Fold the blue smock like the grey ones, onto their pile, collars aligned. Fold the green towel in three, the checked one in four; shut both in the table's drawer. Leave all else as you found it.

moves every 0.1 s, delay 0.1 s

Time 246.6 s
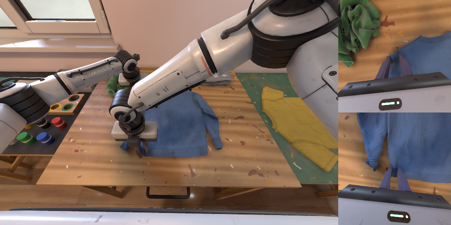C550 R473620299500600500600500499021e536511295 L460619379501594535600500500031e412551298

L503503501
R503503500500500500497 L503504501500500500495
L503504501
R503503500499499500497 L502504500499500500496
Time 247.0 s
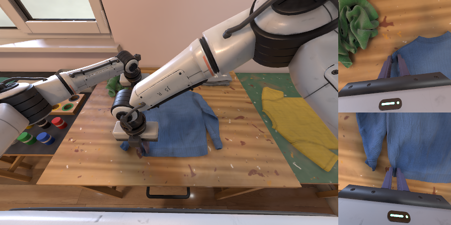C550 R474620299500600500600500499015e536511295 L461619379501594535600499500022e413551298

L503504500
R503503500500500500497 L503504500500500500495
R503504500
R503503500500500499497 L502504499499500501496
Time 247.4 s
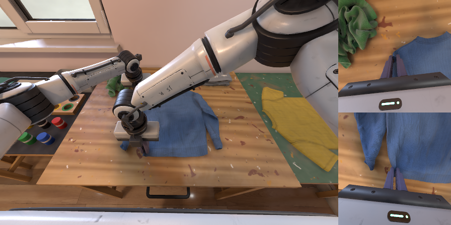C550 R474620299499600500600501499008e537510296 L462619380501594535600499500013e414551298

R504503500 L503504500
R503503500 L503504500499500500497
R504503500 L503504499
L503505499500500500500
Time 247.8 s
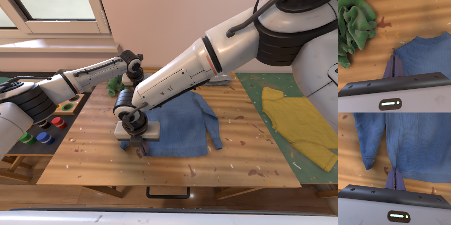C550 R475620299500600500600500499003e537510296 L463619380500594534600500500004e415551299

R504503500 L503505500
L503504500
hold
L501505499
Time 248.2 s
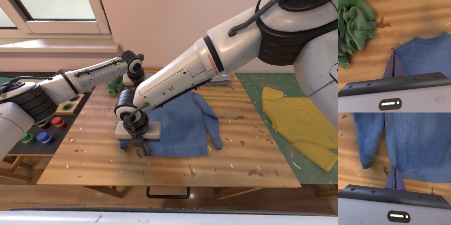C550 R475620299500600500600500499003e538510296 L464619380500594535600500500004e416551299

hold
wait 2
R503501500 L501501499
R504498500e507503503 L502497499
R503494500e510504504 L503492500
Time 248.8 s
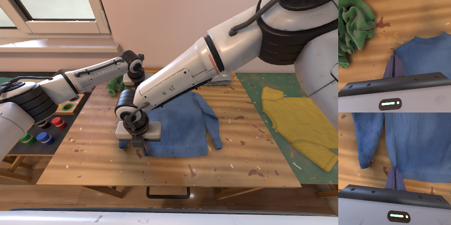C550 R476620298500600500600500499003e538510296 L464619379500594535600500500004e416551299

R502491500e508500502 L503488500
R502491500e507498501 L502488500
R501492500e504497500 L501490501
Re502498500 L501495500
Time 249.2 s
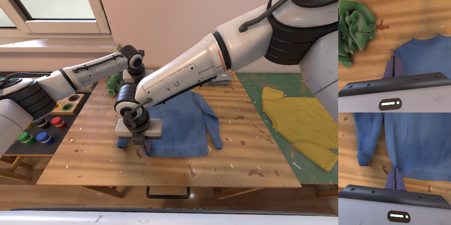C550 R477616298500600500600500499003e541510297 L465614379500594535600500500004e416549299

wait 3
R500500500
hold
hold
R501498500 L503496501
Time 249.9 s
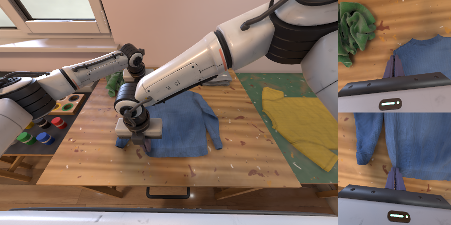C551 R477615298500600500600500499003e542510297 L466613379500594534600500500004e416548299

R503495500 L507491501
R505492500 L512487500
R506491500 L516485500
R507492500 L518487501
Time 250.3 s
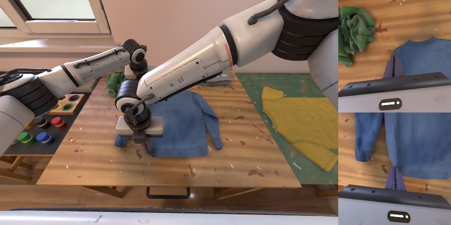C550 R478613298500600500600500499003e543509296 L469609379500594535600500500004e418547300

R509494500 L520491501
R510497501 L521495501
R510499501 L522499501
R510502501 L521504501
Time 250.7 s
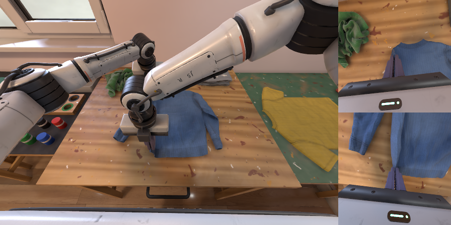C550 R482611299500600500600500499003e547506296 L478606380500594534600500500004e425545302

R509505500 L521508501
R508507500 L519512500
R508507500 L517514500
R507506500 L513512501
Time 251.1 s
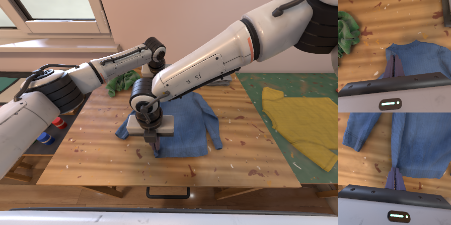C551 R486613299500600500600500499003e551506297 L488611380500594534600500500004e436547303

R505505500 L510509501
R502503500 L505506500
hold
R500500500
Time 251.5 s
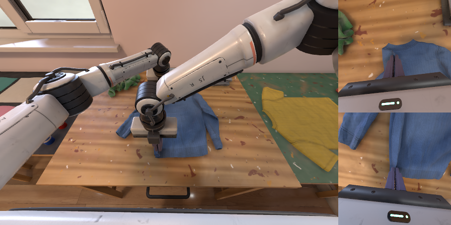C551 R488615299500600500600500499003e551507297 L490613380500594534600500500004e439548303

hold
R500500500500500500505
R501500500
R503500500500500500514
R505500500
R506500500500500500521
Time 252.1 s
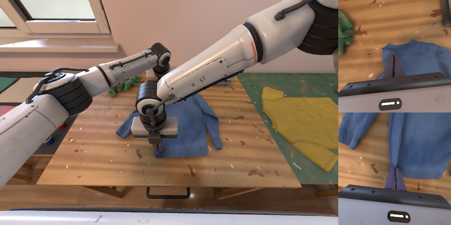C551 R488615299500600500600500499013e552507297 L490613380500594534600500500004e438548303

R507498500
R508495501500499500504
R507484501501494501500
R504476501502489501500
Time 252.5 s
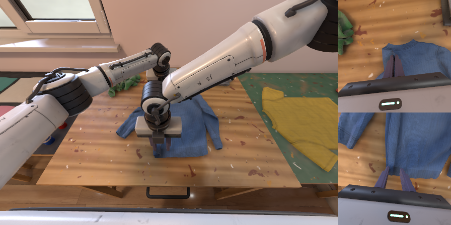C551 R491614299500600500600500500039e555506297 L490613380500594534600500500004e438548303

R497481502504487503500
R491492504507486505500
R488498505508486505500
R488499506509486505500
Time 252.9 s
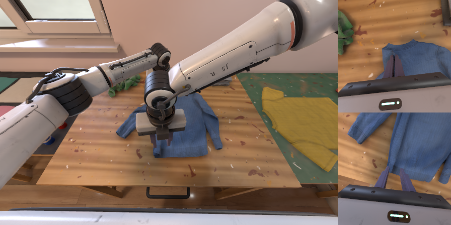C550 R491606300495600506598504519039e559501295 L490613380500594534600500500004e438548303

R487500505509486506500e499494497
R487499505509486506500e500494497
R488499506509486506500e501496498
R488499505508487506500
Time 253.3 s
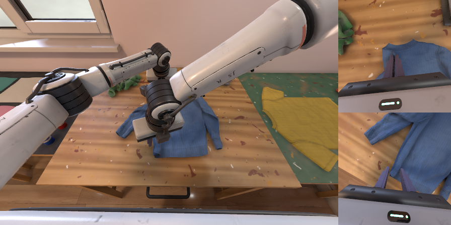C550 R485606302484597517591508540039e558499294 L490613380500594534600500500004e438548303

R488499505508487506500
R488499505509486506500
R488499505509486506500
R488499506509486506500
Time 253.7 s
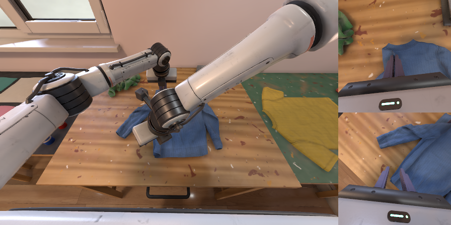C550 R480605305471592525580509559039e560499294 L490613380500594535600500500004e438548303

R488499505508486506500
R488499505508486506500e507508503
R488499506509487506500e508510504
R488499505509487506500e510513505
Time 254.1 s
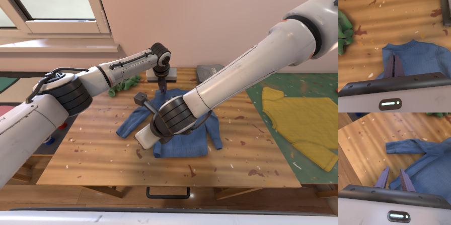C551 R474605307457586529565507576039e562501295 L490613380500594534600500500004e438548303

R487499506509486506500
R484501508508487505500
R475503512504493503500
R467506515e471507504
